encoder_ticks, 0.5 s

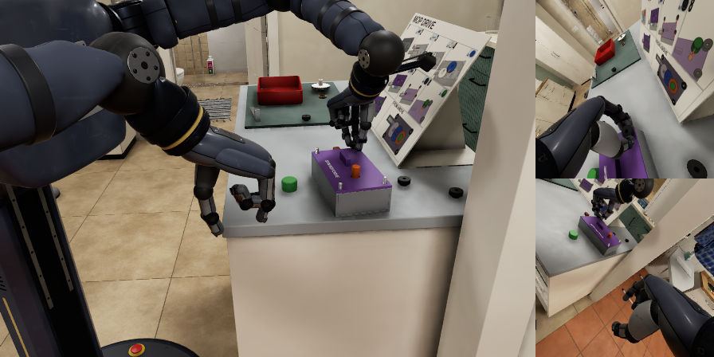R joints 99 54 -95 127 77 -56 32, 453 -107 1006, 0 0 -100, 69 72 0, 27, tips 15 17 124, 15 75 125, 6 43 74, -10 41 66, -21 39 59. L joints 106 37 -119 85 98 -108 170, 519 314 950, 1 1 -100, 60 -80 0, 15, tips 14 -31 124, 24 -61 125, 6 -61 125, -10 -43 56, -22 -42 51. Torso joints 674. Base. Camera 655 -511 1286, -34 83 -45, 93 35 -4
3180,2665,963,3491,2924,1411,2413,27,15,17,124,15,75,125,6,43,74,-10,41,66,-21,39,59,3249,2465,689,3018,3161,820,3980,15,14,-31,124,24,-61,125,6,-61,125,-10,-43,56,-22,-42,51,674,0,0,2048

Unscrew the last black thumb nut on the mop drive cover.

3180,2665,964,3491,2924,1411,2412,27,15,18,124,15,75,125,6,43,73,-10,41,66,-21,38,59,3246,2463,690,3007,3169,816,3978,1,15,-35,123,24,-59,124,6,-58,124,-11,-43,56,-22,-42,51,674,0,0,2048
